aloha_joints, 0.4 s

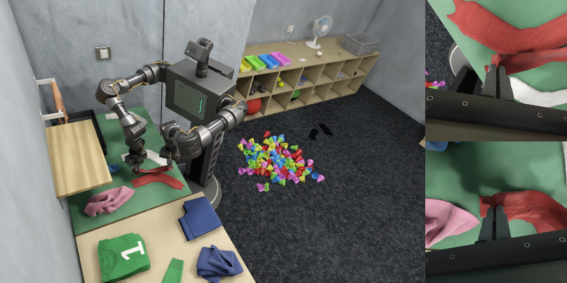R joints 97 6 -118 99 -62 2 -79, 479 -66 852, 0 0 -100, -99 15 0, 3. L joints 94 1 -115 124 -67 -10 -125, 340 54 852, 0 0 -100, 42 -91 0, 3. Torso joints 733. Base. Camera 1138 690 2058, -65 -32 -69, -56 81 15
[1.639, 0.019, -1.999, 2.173, -1.172, -0.177, -2.175, 0.03, 1.687, 0.098, -2.067, 1.728, -1.080, 0.042, -1.383, 0.03, 0.733, 0.000, 0.000, 0.000]

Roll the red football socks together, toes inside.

[1.617, 0.093, -2.047, 2.247, -1.167, -0.251, -2.396, 0.00, 1.641, 0.088, -2.030, 1.798, -1.116, -0.031, -1.070, 0.00, 0.733, 0.000, 0.000, 0.000]
